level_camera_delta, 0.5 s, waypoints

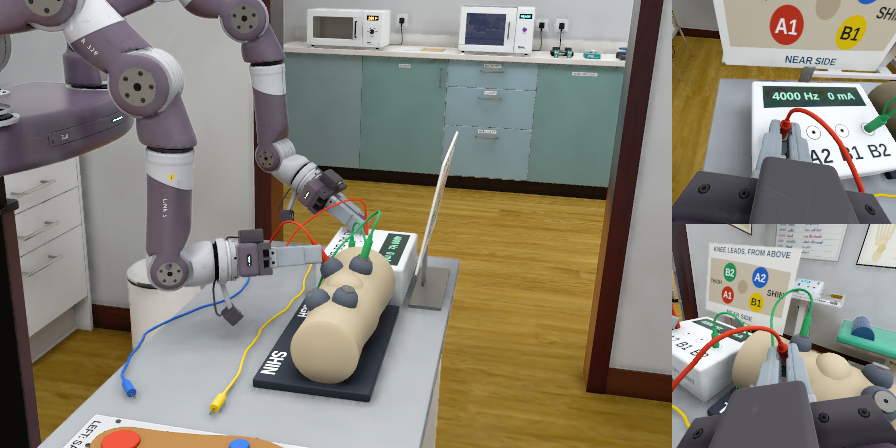R -28 412 1119, 97 0 26, 25 -32 -92, 11. L 57 449 1400, 77 51 -39, -45 0 -89, 11. Base. Camera 1323, 1 31 95, 100 -2 0

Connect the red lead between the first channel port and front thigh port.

R500498500499501504489 L501498499501500504489 B500500500
